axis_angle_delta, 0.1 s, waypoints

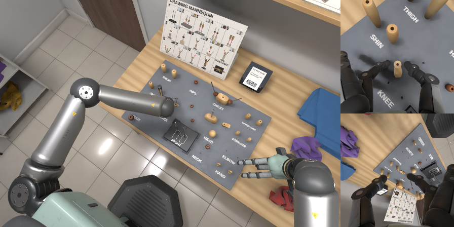R 587 -349 266, 17 21 -96, -76 65 0, 45, tips 0 -33 145, 23 103 129, 0 30 147, -23 103 129. L 643 169 35, 36 35 -86, 68 -73 -1, 29, tips 0 24 145, 23 -103 129, 0 -23 147, -23 -102 129. Base. Camera 361 -158 1049, 22 25 -94, 55 -83 -9

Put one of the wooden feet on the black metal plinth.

right position: 0.0 0.0 0.0; rotation: -0.29 -0.33 -0.90 0.9; gripper: 4.5; thumb: 0.0 0.0 0.0; index: 0.0 0.0 0.0; middle: 0.0 0.0 0.0; ring: 0.0 0.0 0.0
left position: 0.0 0.0 -0.5; rotation: -0.09 0.63 -0.78 0.7; gripper: 2.9; thumb: 0.0 0.0 0.0; index: 0.0 -0.1 0.0; middle: 0.0 0.0 0.0; ring: 0.0 0.0 0.0
base: 0.0 0.1 0.0
